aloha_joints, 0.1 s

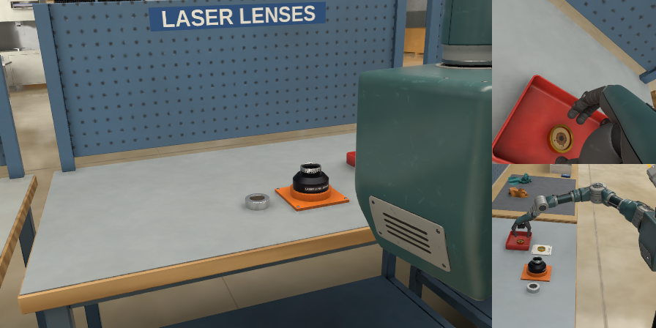R joints 101 65 -115 71 81 -44 30, 641 -481 59, -1 -1 -100, 96 -28 -1, 51, tips 14 14 124, 24 80 126, 7 80 125, -10 41 65, -21 39 60. Torso joints 653. Base. Camera -269 458 432, 84 -44 -31, -48 -88 -4
[1.763, 1.127, -2.012, 1.237, 1.420, -0.761, 0.517, 0.54, 0.014, 0.014, 0.124, 0.024, 0.080, 0.126, 0.007, 0.080, 0.125, -0.010, 0.041, 0.065, -0.021, 0.039, 0.060, 0.653, 0.000, 0.000, 0.000]

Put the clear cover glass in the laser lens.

[1.859, 1.235, -2.041, 1.468, 1.346, -0.814, 0.561, 0.58, 0.015, 0.011, 0.124, 0.024, 0.082, 0.126, 0.006, 0.082, 0.125, -0.010, 0.040, 0.066, -0.021, 0.039, 0.060, 0.654, 0.000, 0.000, 0.000]
